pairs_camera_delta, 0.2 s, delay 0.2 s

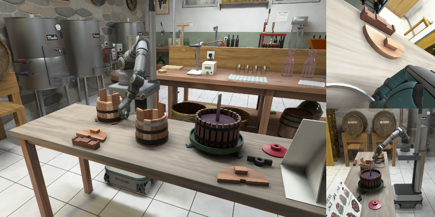R -210 52 1173, 10 91 41, -87 28 -40, 0, tips 13 36 104, 18 45 105, 6 45 105. Base. Camera 514, 0 -93 -36

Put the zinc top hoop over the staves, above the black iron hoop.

position x=+5 y=-85 z=-50 rotation rx=+2.8 ry=+1.7 rz=-5.5 thumb thumb_x=+4 thumb_y=+29 thumb_z=-17 index index_x=-2 index_y=-15 index_z=-7 middle middle_x=-1 middle_y=-12 middle_z=-8 | base forward=+0 left=+0 turn_left=+0.0
